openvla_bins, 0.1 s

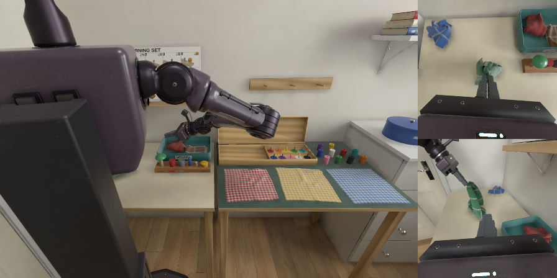R -212 -20 981, -90 21 38, 22 -53 82, 0. L -497 21 950, 3 52 85, 99 9 -8, 2. Base. Camera 1482, -2 -88 -48

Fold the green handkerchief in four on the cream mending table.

129 128 128 128 128 128 0 129 128 128 128 128 128 12 128 128 128
